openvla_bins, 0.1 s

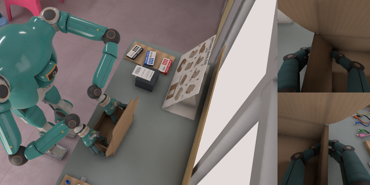R -165 297 1372, 63 69 35, -32 65 -69, 4, tips 0 -14 146, 12 9 145, -12 4 144. L -72 140 1472, 64 61 47, -39 78 -48, 43, tips 0 30 146, 12 -30 147, -12 -31 146. Base. Camera 1358, 6 -53 -84

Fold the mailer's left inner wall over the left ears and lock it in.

128 128 128 128 128 128 0 128 128 128 128 128 128 128 128 128 128 128 127 128 128 128 46 128 125 127 128 130 127 128 130 127 128 128 128
